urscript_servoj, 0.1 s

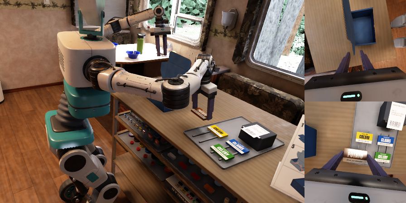R joints 102 63 -93 102 89 -86 37, 507 -335 128, 22 1 -97, 3 -100 0, 94. L joints 104 33 -77 65 102 -102 -48, 567 194 255, 7 -25 -97, -99 -10 -5, 40. Torso joints 326. Base. Camera -179 -1020 628, 45 77 -45, 88 -46 11
servoj([1.7812, 1.0985, -1.6185, 1.7717, 1.5574, -1.5075, 0.6393]) # right
rq_move(69) # right
servoj([1.8224, 0.5779, -1.3432, 1.1366, 1.7859, -1.7822, -0.8317]) # left
rq_move(176) # left
set_torso([0.326])
set_base([0.000, 0.000, 0.0000])

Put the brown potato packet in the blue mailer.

servoj([1.7628, 0.9780, -1.6016, 1.7801, 1.5457, -1.5119, 0.7685]) # right
rq_move(74) # right
servoj([1.8228, 0.5792, -1.3430, 1.1389, 1.7860, -1.7825, -0.8306]) # left
set_base([0.000, 0.000, -0.0001])
